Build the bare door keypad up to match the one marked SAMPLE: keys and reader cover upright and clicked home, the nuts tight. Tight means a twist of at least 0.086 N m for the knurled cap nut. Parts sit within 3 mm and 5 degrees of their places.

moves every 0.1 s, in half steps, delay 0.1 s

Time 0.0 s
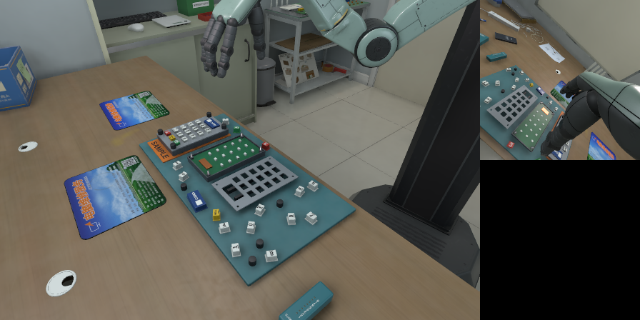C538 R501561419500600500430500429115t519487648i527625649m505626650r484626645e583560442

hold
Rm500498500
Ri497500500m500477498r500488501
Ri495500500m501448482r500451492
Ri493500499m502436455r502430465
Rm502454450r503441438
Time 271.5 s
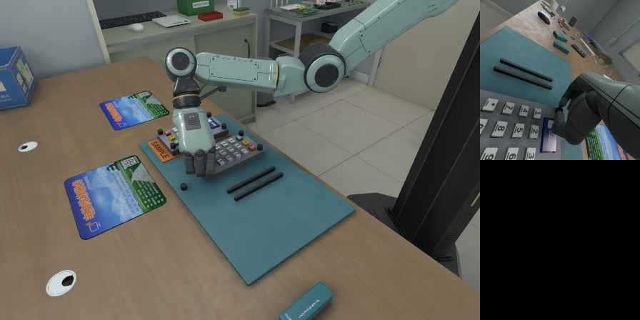C538 R477621392499600500531501405004t522540629i524573631m508552589r487548580e550570430

R501498498505450503500
R501498498505462503500
R501496498503480502500
R500498500502494501500
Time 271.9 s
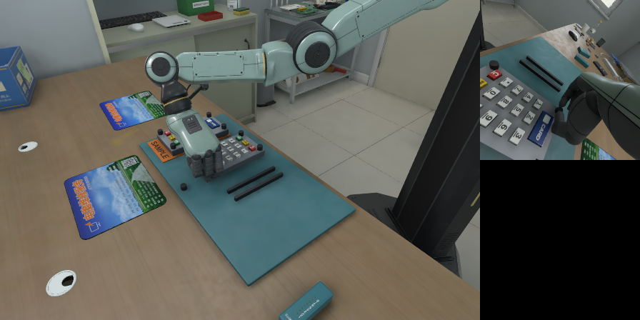C538 R477621392497600503561504421004t522540629i524573631m508552589r487548580e541556426

hold
R500500500
Rt500501500i500498500
R500500500501502498500t500505500i500495500
R500500500499510497500
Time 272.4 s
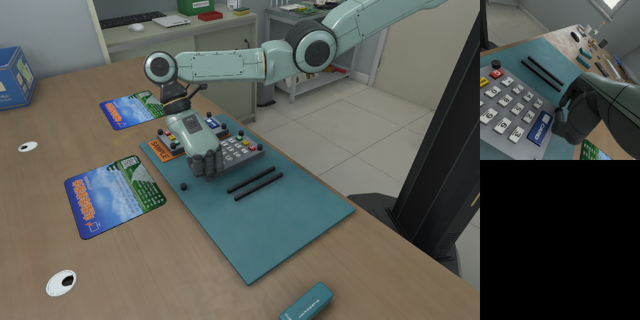C538 R477621392497600503562505422004t522540629i524573631m508552589r487548580e541556425

R499500502497532498500t500504500i500498500
R499500502494552499500t500500499i500498499
R499502502494560499500t501502498i501496497m500500498r500500497
R499502502497562498500m500500496r500500496
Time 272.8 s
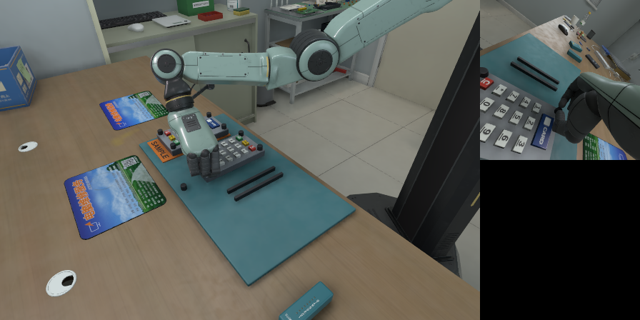C538 R477621392499600502543502410000t521542629i524570631m508552589r487548580e545564428

R499502502498566499500t502504498i501496498
R501502503497570501500i501495498m500500496r500500497
R501502503499572502500t501505498m500500496r500500497
R501502503500574500500t501506498i501494498m500500496r500500497
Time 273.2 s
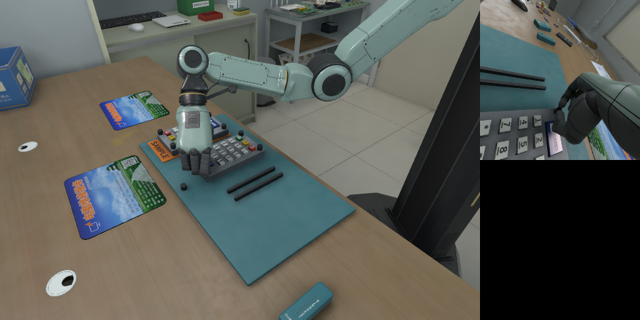C538 R477621392500600500495500400000t522542628i525570630m508553585r487548576e557579432

R502502501500574500500t501507497m500500496r500501497
R502502501499572502500i501493497m500500496r500501497
R502502501499570502500
R502502501500570500500m500501497r500501497
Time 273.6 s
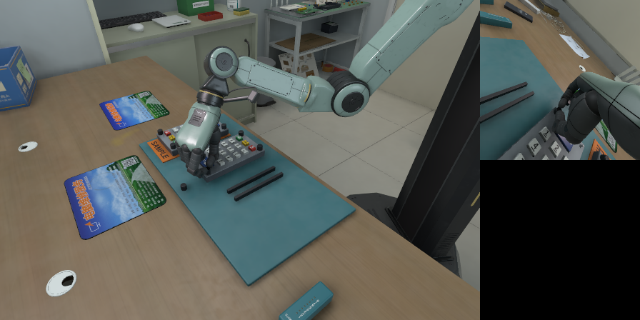C538 R477621393500600500442500418000t521542629i525569631m508553580r487549571e571590432

R502502501502568501500
R502502501502568501500
R502502501500566500500i501494497m500501499r500502498
R503502499500566500500
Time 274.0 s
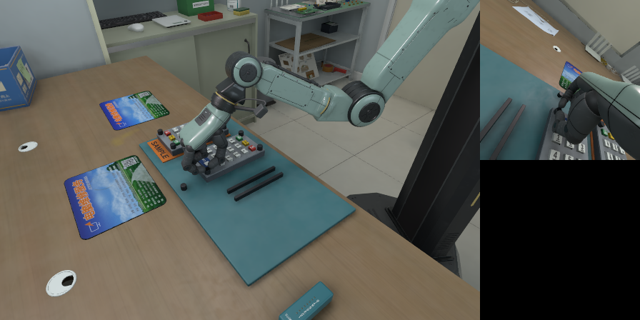C538 R477621393500600500409500458001t521542629i524569631m508554577r487550569e580596428

R503502499502566501500
R503502499502566501500
R501502498502568501500
R501502498503570499500
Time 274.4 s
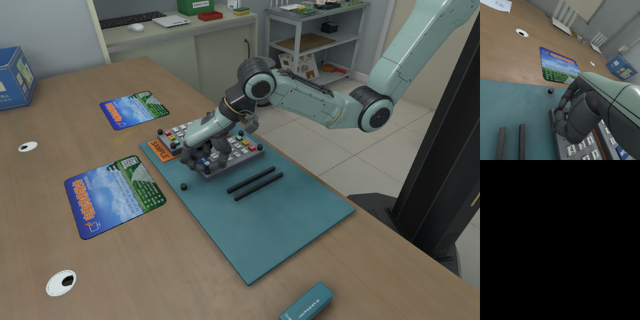C538 R478621393500600499400500507001t521542629i524569631m508555576r487552567e583596423

R501502498501570498500
R501502498500572500500
R501502498503574499500
R501502498503574499500
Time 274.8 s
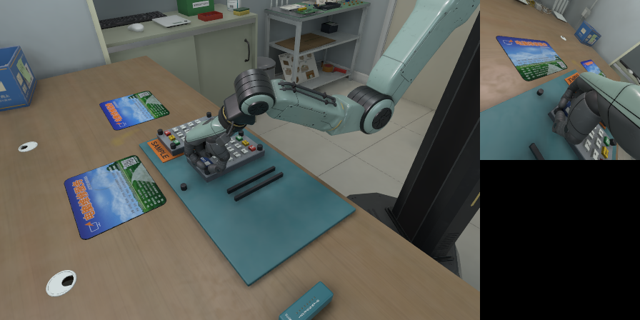C538 R478621393500600499418500558001t521542629i524569631m508555576r487552567e579592415

R499502497501574498500
R499502497501572498500
R499502497501562498500t503508496
R498502499501546498500
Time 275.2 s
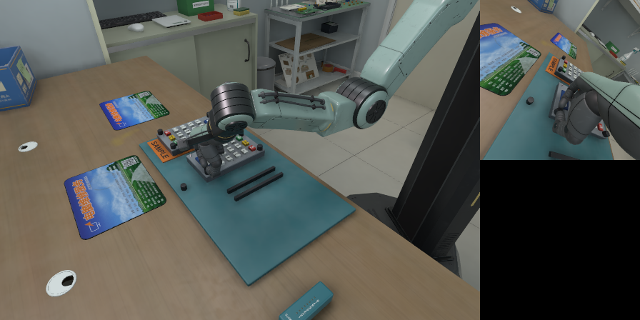C538 R479621393500600500462500592001t521542629i524569631m508555576r487552567e568582407

R500502500500524500500
R500502500500508500500
hold
hold
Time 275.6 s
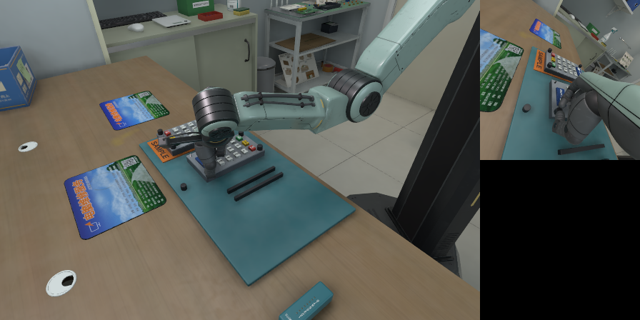C538 R479621393500600500483500598001t521542629i524569631m508555576r487552567e563576404

R498502499500496500500t501504498i500497499
R498502499500486500500t499500500i500499500
R497502501500464500500t500499500i500501500
R497502501500440500500
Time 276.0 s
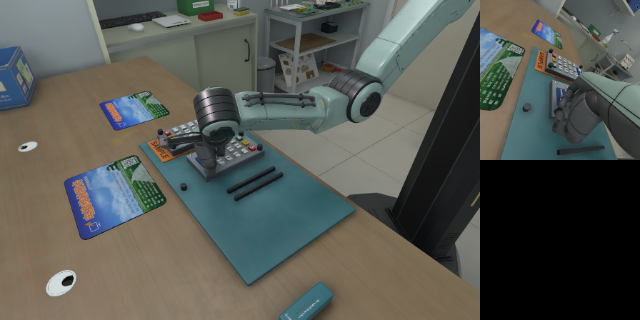C538 R479621393500600500478500598001t521542629i524569631m508555576r487552567e564578404

R499502502500428500500t501498500i500502500
R499500502500426500500t500498500i500502500
R499500502500426500500t500498500i500502500
R499500502499426502500t500499500i499502500m500499505r500498504
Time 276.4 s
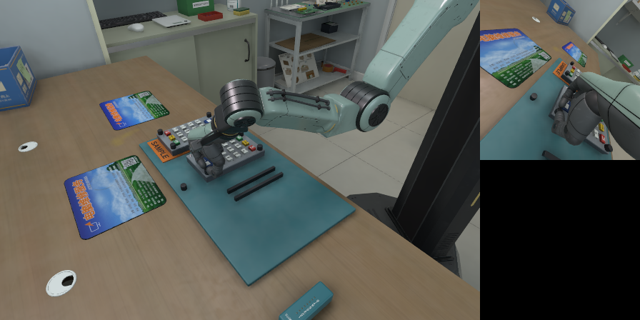C538 R478621393501600500434501575004t522540629i524571631m508555576r487552567e574588411

R499500502499428502500t501500500m500498509r500497508
R499500502499430502500i500501500m500498509r500497509
R498500499499430502500m500500507r500499507
R499500502499432502500m500499504r500499505
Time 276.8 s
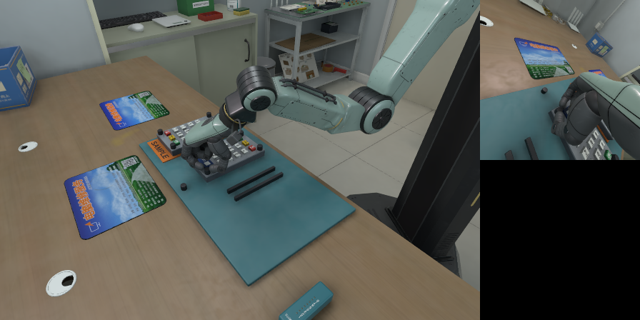C538 R478621393501600501404500529005t522539629i524573631m508552584r487549574e582595420

R497498501497434501500m499500503r500500503
R497500501497436501500
R497500501497436501500m500501501
R500500500498436499500
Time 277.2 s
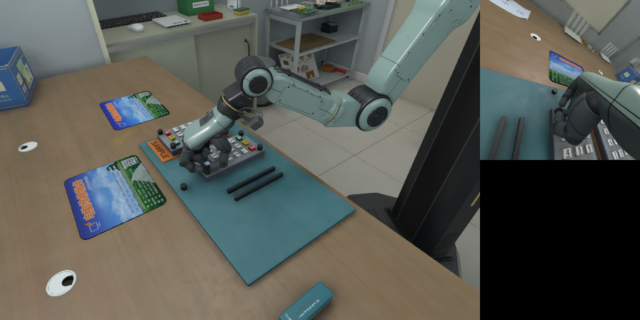C538 R478621393500600501402500479004t522539629i524573631m508552589r487548579e582596426

R498498499500434500500m500500501
R498498499498432499500
R498498499498432499500
R498500499498430499500
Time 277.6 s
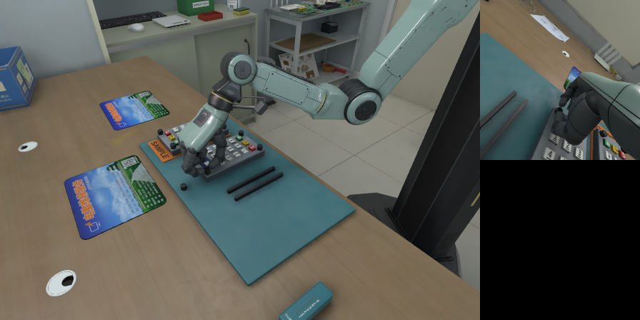C538 R477621393500600501425501434005t522539629i524573631m508552590r487549579e576593430

R498498499498428499500
R498498499498428499500
R498498499498428499500
R501498498498428499500
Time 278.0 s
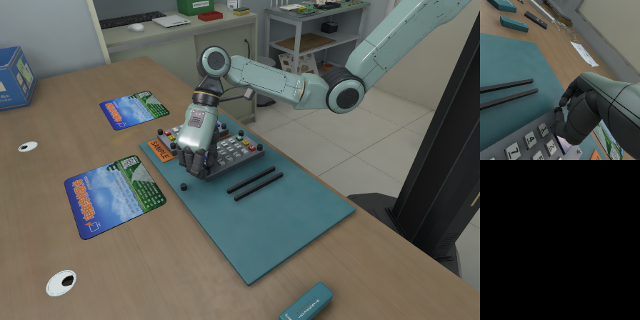C538 R477621393500600501470501405004t522539629i524573631m508552590r487549579e564585432

R501498498498430499500
R501498498500434500500
R499498497503438499500
R499498497504442500500
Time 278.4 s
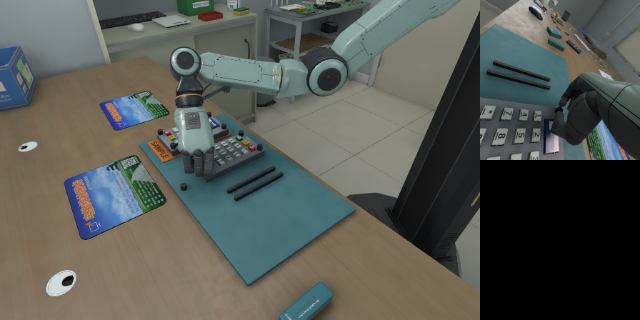C538 R477621392499600500523500403004t522539629i524573631m508552590r487549579e550571431

R501498498505452503500
R503498499505464503500
R501498498503480502500
R500498500
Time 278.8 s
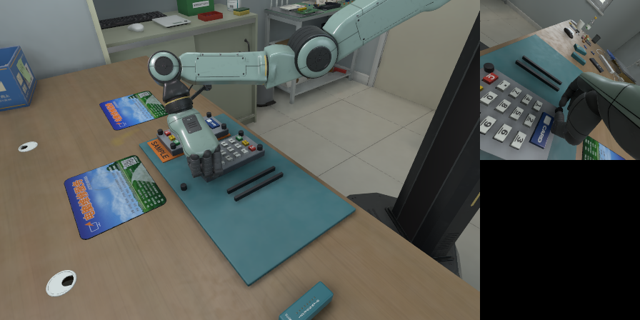C538 R477621392498600503557504418004t522539629i524573631m508552590r487549579e542558426

R500500500501498498500
hold
hold
R502500501500504500500t500502500i500498500
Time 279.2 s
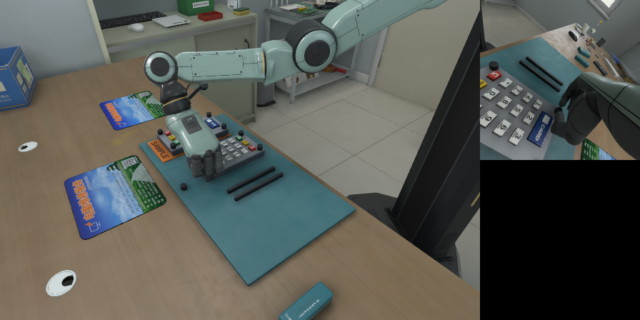C538 R477621392498600504560504420004t522539629i524573631m508552590r487549579e540555425

R499500502498510499500t500505500i500495500
R499500502496530500500
R499500502494552499500t500504500i501495500
R501502503495560497500t500499499i500498499
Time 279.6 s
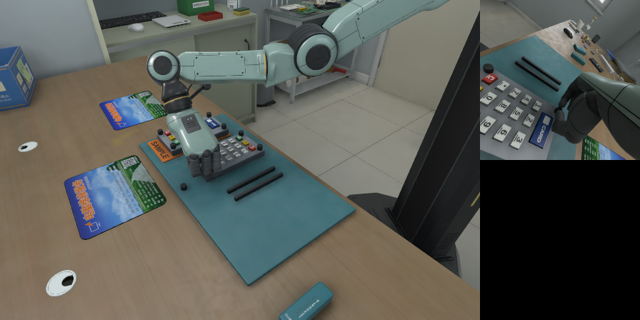C538 R477621392498600502551503414000t522542629i524570631m508552590r487549579e543560427

R499502502497562498500t501502498i501496498m500500498r500500499
R499502502497566501500m500500496r500500497
R499502502499570502500t501504498i501496498r500500496
R501502503500572500500t501505498i500496498m500500496
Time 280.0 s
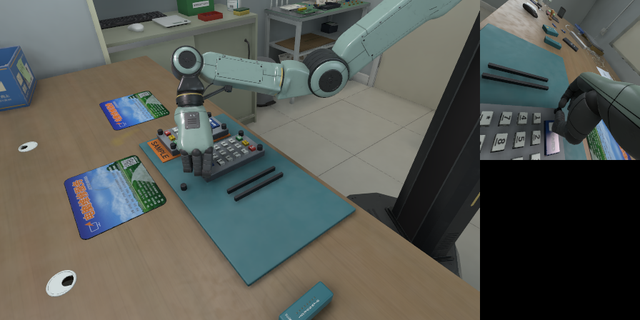C538 R477621392500600500505500400000t522541628i525569631m508552588r487549578e555576432

R501502503500572500500t501506498i500495498m500500496r500500497
R501502503500572500500m500500496r500500497
R501502503499572502500t501507497i501494497m500500496r500500497
R501502503501572503500i501493497m500500496r500501497
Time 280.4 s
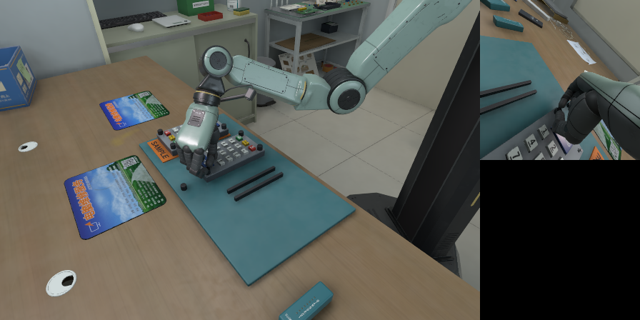C538 R477621393501600500452500412000t522542629i524569631m508552583r487549574e568588432

R502502501502570501500
R502502501500566500500m500501497r500501497
R502502501500564500500
R502502501502566501500t502507497m500501498r500501497
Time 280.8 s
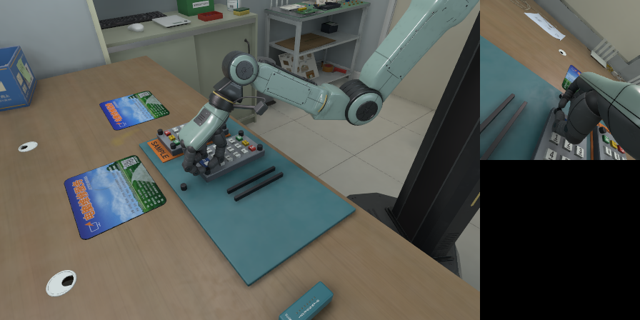C538 R477621393500600500414500449000t522542629i524569631m508553578r487550571e579595429

R502502501502566501500
R502502501502564501500
R502502501500564500500
R501502498500566500500
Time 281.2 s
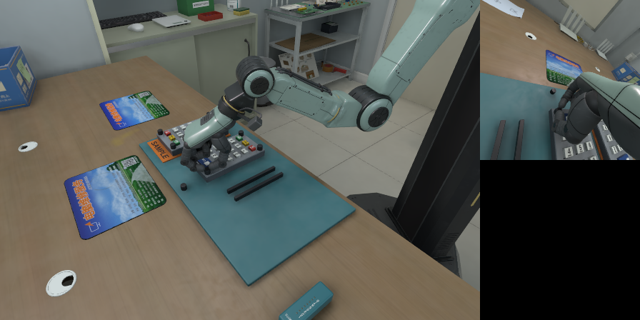C538 R478621393500600500400500497001t522542629i524569631m508554576r487551568e583597424

R501502498503568499500
R501504498503570499500
R501504498501570498500
R501504498501572498500
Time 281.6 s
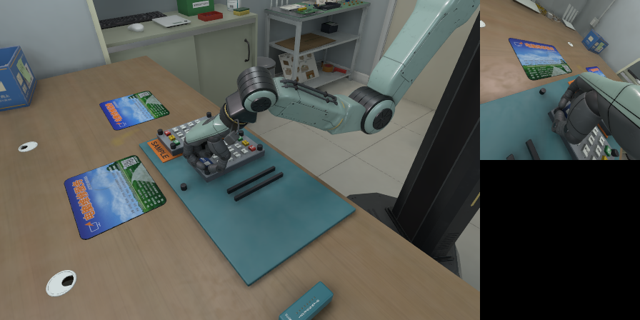C538 R478621393499600500412500547001t522541629i524569631m508554576r487551568e580594417

R501502498501574498500
R501504498501574498500
R499502497501570498500
R499502497501558498500
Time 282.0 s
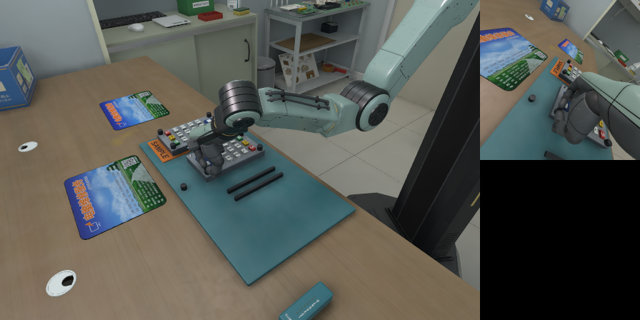C538 R479621393499600499451500587001t522541629i524569631m508554576r487551568e571585409

R498502499501544498500
R498502499501524498500
hold
hold
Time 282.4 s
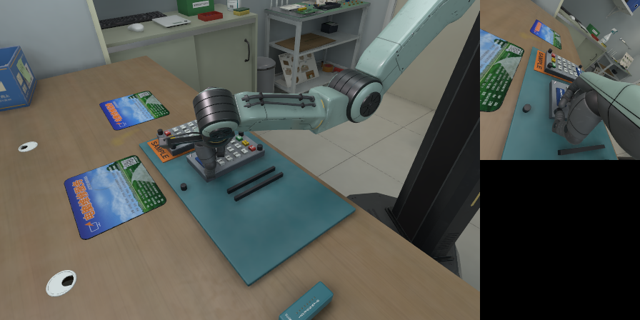C538 R479621393499600500482500598001t521541629i524569631m508554576r487551568e564576404

R500502500499496497500t502506497i501496498r500501500
R500502500499486497500t500502499i500498499
R497502501500462500500t500499500i500501500r500499500
R497502501500440500500r500499500
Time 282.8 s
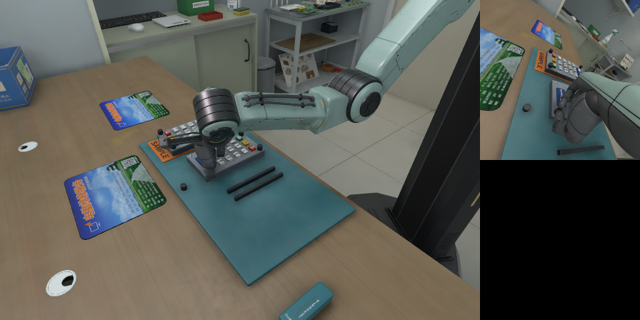C538 R479621393500600500478500598001t522541629i524569631m508554576r487551568e564577404

R499502502500430500500t500499500i500502500
R499502502500426500500t500498500
R499502502500426500500t500497500i500503500
R499502502500426500500m500500501r500500501
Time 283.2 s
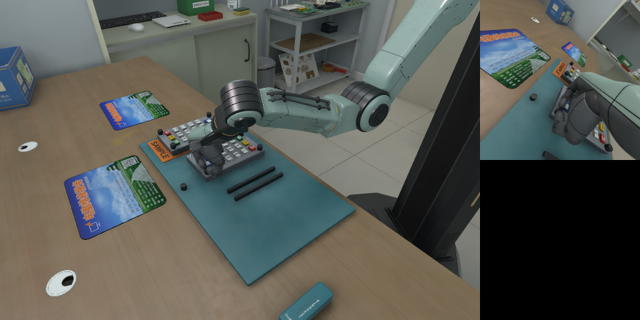C538 R478621393500600500434500575003t521540629i524571631m508554576r487550568e575588411

R499500502499428502500t501500500m500499506r500499506
R499500502497430501500m500500507r500497507
R500500500498430499500m500500507r500498508
R498500499499432502500m500500507r500500506
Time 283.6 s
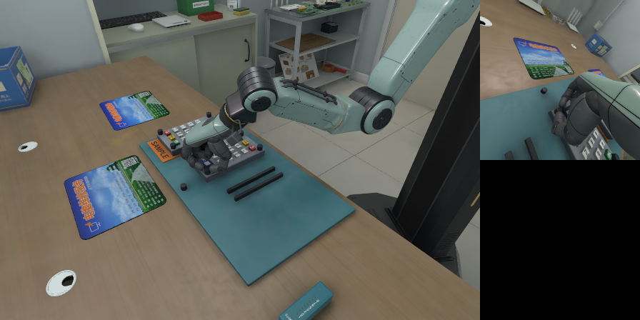C538 R478621393500600500405500530005t522539629i524573631m508553581r487549573e582595420

R497500501499434502500m500499506
R497500501498434499500r500500502
R497498501498434499500r500500501
R498498499497436501500r500500501
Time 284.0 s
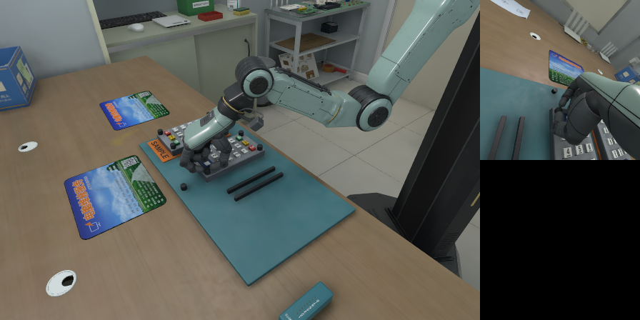C538 R478621393500600501402500479004t522539629i524573631m508552589r487549579e582596426

R498500499497434501500
R498500499498434499500
R498498499498432499500
R498500499498430499500
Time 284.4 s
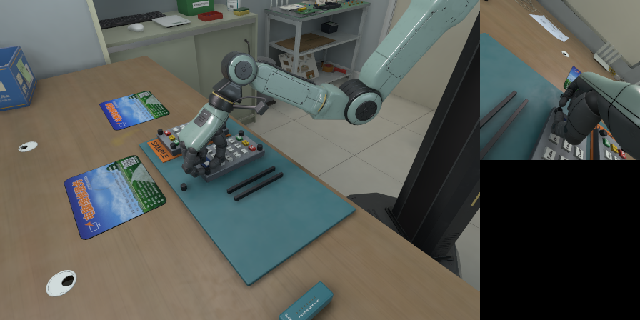C538 R477621393500600501424500435004t522539629i524573631m508552589r487549580e577594430

R498500499498428499500
R498498499498428499500
R498498499498426499500
R499498497498426499500
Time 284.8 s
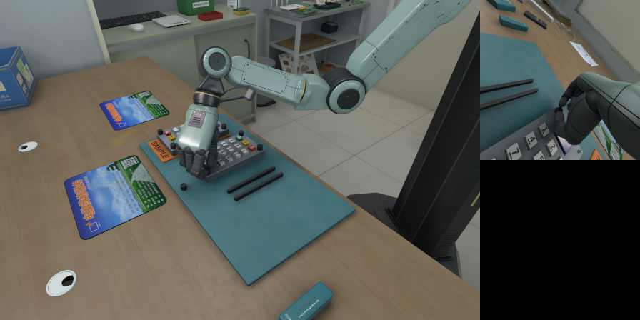C538 R477621393499600501469500405004t522539629i524573631m508552589r487549580e565586432

R499498497499432497500
R501496498501436498500
R501496498502438501500
R501498498503442502500
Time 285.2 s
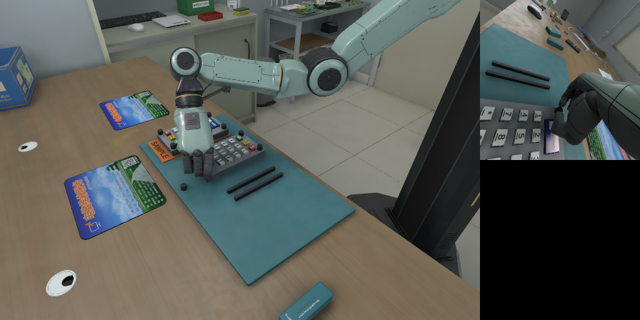C538 R477621392500600500522500402004t522539629i524573631m508552589r487549580e551571431

R501498498506450501500
R501498498506462501500
R501498498503480502500
hold
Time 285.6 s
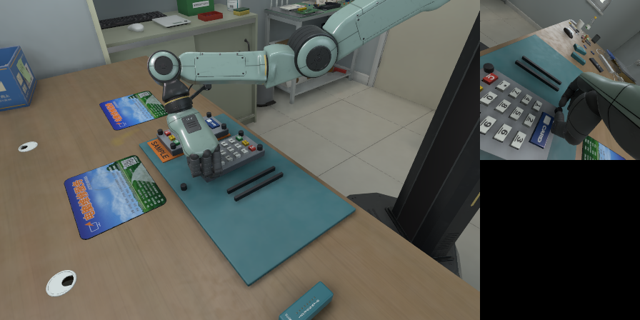C538 R477621392498600503557504418004t522539629i524573631m508552589r487549580e542558426

R499498502500500500500
R499500502
hold
Rt500502500i500498500
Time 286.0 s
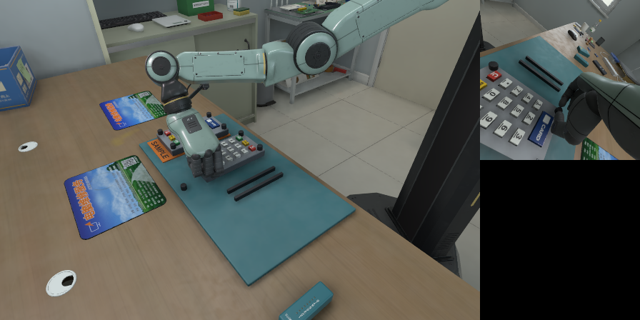C538 R477621392497600503559504419004t522539629i524573631m508552589r487549580e541557426

R500500500500502500500t500505500i500494500
R500500500498508499500
R500500500497530498500t500504500i500499499
R499500502495552497500t500500499i501498498
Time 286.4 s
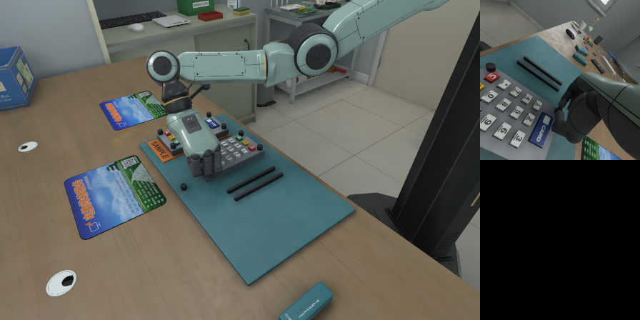C538 R477621392498600503554503416000t522542629i524570632m508552589r487549580e542558426

R499502502495560497500t501502497i501496497m500500498r500500498
R501504503496562500500m500500496r500500496
R501502503497566501500t501504498i501495498
R501502503500570500500t501505498m500500496r500500496
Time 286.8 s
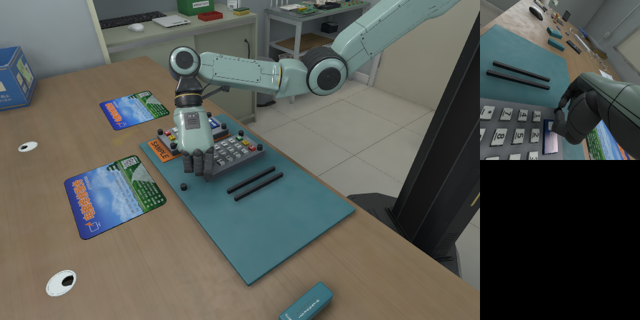C538 R477621392500600500511500401000t522542628i525570630m508552586r487549577e552573431

R501502503500572500500t501506498i501494498m500500496r500500497
R501502503500572500500m500500496r500500497
R501502503500572500500t501507497m500500496r500501497
R501502503499572502500
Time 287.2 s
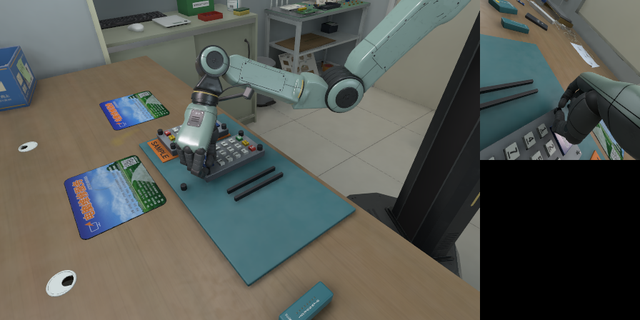C538 R477621393501600500458500409000t522542629i525569631m508552582r487549573e565586432

R502502501499570502500m500500496r500501497
R502502501500570500500
R502502501502568501500t502507497m500501497r500501497
R502502501502566501500
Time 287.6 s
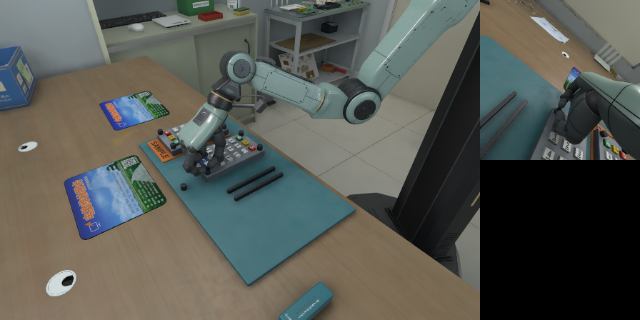C538 R477621393500600499417500444000t522542629i525569631m508552577r487550569e577594430

R502502501500564500500
R502504501500564500500
R503504499503564499500
R501502498503566499500
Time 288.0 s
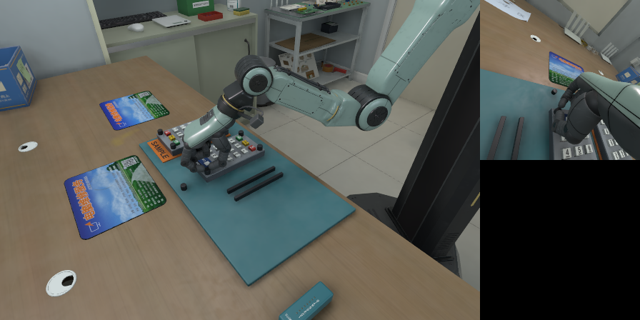C538 R478621393500600499401500490000t522542629i525569631m508553576r487551568e583597426

R501504498503568499500
R501504498502568501500
R501504498500570500500
R501504498501570498500
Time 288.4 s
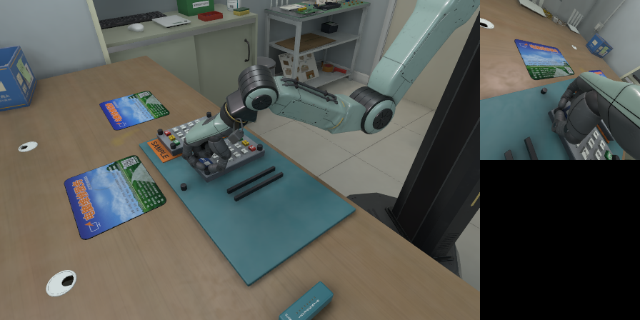C538 R478621393499600499409500541000t522542629i525569631m508553576r487551568e582595419

R501504498501572498500
R501504498503574499500
R499502497503574499500
R499502497501572498500
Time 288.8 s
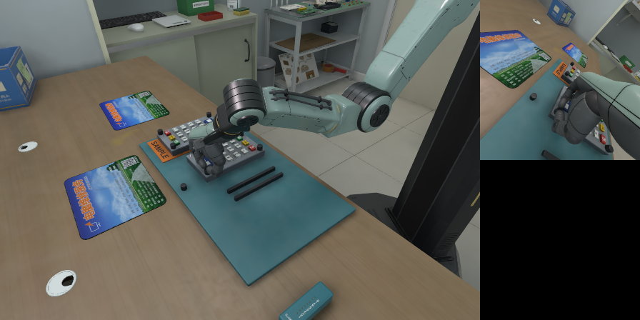C538 R479621393499600500444500583001t522542629i525569631m508553576r487551568e574588411

R499502497501560498500
R498502499501544498500
R498502499501524498500
hold
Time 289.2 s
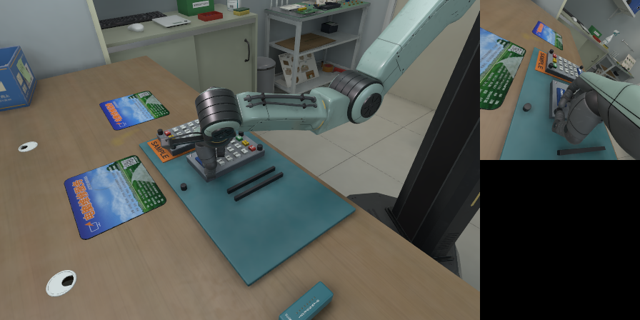C538 R479621393499600500481500598001t522542629i525569631m508553576r487551568e565578404

R500502500499502497500
hold
hold
R497502501500494500500t502505497i501495498r500501500
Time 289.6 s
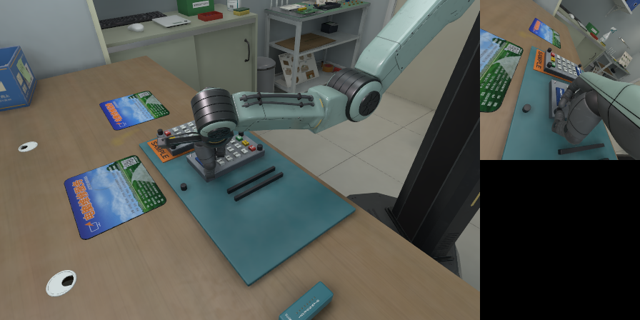C538 R479621393500600500483500599000t522542629i525569631m508553576r487551568e563576404

R497502501500486500500t500502499i500498499
R497502501500462500500t500499500i500501500r500499500
R497502501500436500500r500499500
R499502502500426500500t500499500i500502500
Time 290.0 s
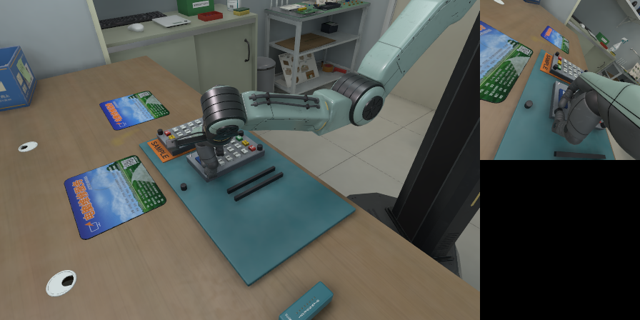C538 R478621393500600500462500593001t522541629i525570631m508553576r487551568e566580406

R501502503500422500500t500498500
R499502502499422502500t500497500i500502500
R499500502499424502500t500499500i499502500m500499505r500499504
R499500502499424502500m500500507r500499506
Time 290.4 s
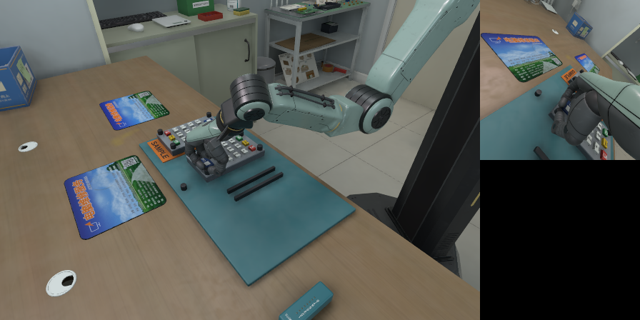C538 R478621393500600500417500556004t522539629i525572631m508553576r487550568e577591414

R497500501499426502500m500500507r500498508
R497500501499428502500m500500507r500499507
R498500499500430500500m500500506r500499505
R500500500498430499500m500499504r500500503
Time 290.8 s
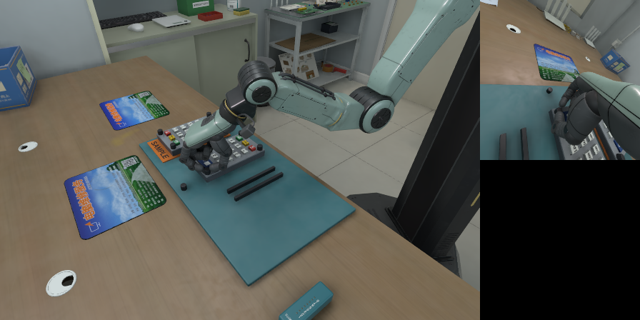C538 R478621393500600501400500504004t522539629i524573631m508552586r487548577e583596422

R497500501497432501500m500500502
R497500501497432501500m500500502r500500501
R498498499498430499500
R498498499498430499500
